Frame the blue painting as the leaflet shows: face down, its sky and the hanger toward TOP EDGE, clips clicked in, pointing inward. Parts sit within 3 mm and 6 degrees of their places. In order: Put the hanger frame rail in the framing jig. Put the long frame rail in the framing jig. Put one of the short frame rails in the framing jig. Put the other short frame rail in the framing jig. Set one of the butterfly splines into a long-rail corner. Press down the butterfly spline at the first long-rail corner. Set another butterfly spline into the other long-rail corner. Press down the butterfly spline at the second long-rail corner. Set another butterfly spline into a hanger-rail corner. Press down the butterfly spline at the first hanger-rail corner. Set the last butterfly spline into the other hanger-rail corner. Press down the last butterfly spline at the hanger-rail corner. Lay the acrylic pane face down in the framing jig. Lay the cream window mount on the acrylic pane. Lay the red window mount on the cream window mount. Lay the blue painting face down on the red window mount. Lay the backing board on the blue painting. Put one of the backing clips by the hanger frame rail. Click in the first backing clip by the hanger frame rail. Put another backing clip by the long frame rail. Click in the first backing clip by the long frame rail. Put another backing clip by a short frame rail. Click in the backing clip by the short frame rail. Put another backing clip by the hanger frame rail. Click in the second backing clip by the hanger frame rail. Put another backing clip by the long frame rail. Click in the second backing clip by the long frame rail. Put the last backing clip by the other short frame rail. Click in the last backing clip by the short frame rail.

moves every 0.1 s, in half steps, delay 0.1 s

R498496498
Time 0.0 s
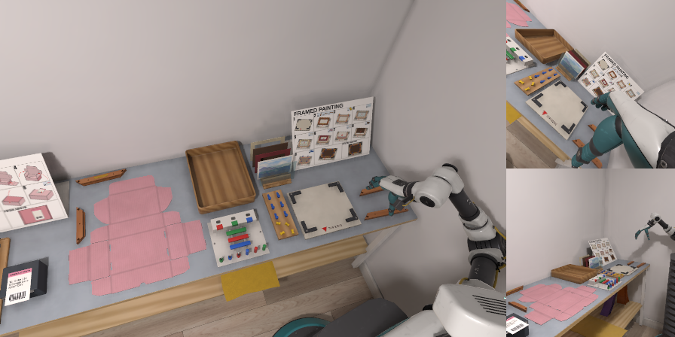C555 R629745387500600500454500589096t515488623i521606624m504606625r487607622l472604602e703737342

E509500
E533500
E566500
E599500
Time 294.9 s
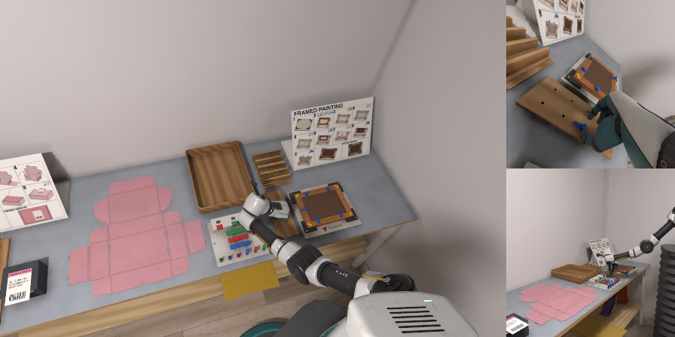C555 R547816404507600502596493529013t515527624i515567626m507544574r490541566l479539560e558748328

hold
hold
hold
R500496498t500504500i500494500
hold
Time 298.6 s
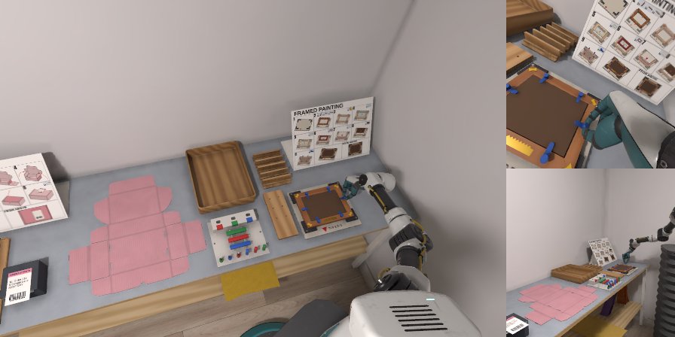C555 R624810429483596480470515594003t515533624i516555626m507545563r490542556l478541551e636732340

hold
hold
hold
Rt503512497i502489496r500501500
R496494496
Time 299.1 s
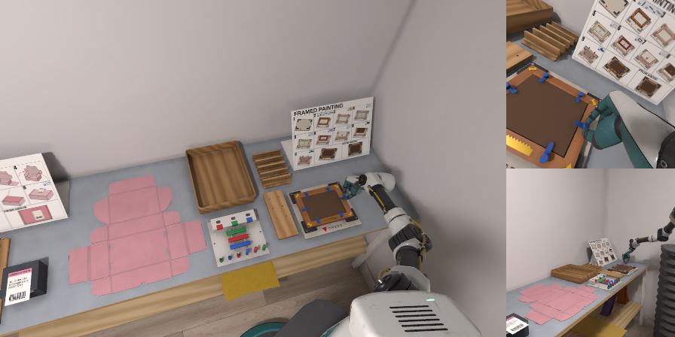C555 R624810429484596479470515594003t515533624i516555626m507545563r490542556l478541551e636732340

hold
hold
Rt501508497i501492497
Rt500505498i500495498m500500501r499500501
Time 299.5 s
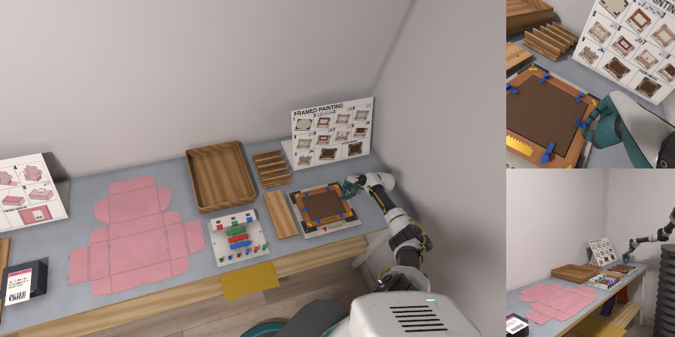C555 R623810429484596480470515594003t516533624i516556626m507545563r490543556l478541551e636732340

Rm500499502r500499502l501500502
R500504500498508494500m500499503l501499502
R502512502495518488500r500499502
R500512502496514492500
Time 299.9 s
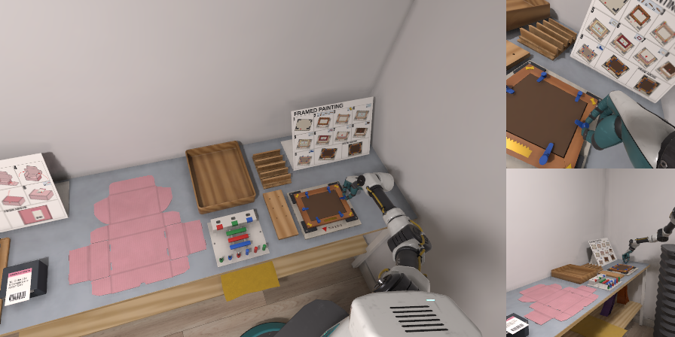C555 R624811429485597479474517595003t516532624i516556626m507544565r490542558l479541553e635733340

R500508500498506496500t501507499m500500501l500500501
R502504500t501506499
R502500502502500498500r500500501
R500496498512500493500
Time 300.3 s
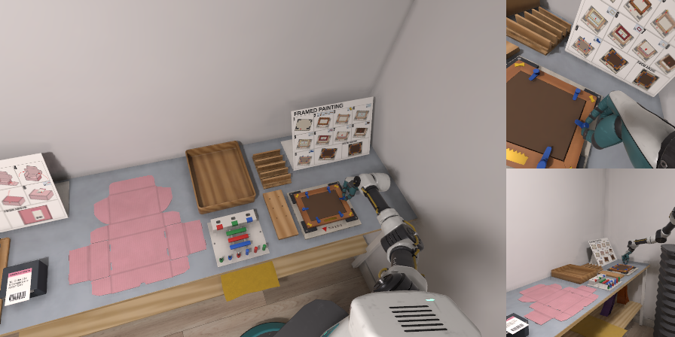C555 R624814430487597478479519596003t516533624i516556626m507544566r490542559l478541553e631735341

R496494490525500485500
R493494482531500482500
R489494479533500482500t500506498i501493498r500500499
R487498481529500487500t499507498i501492498m500500499r500500498l500500499
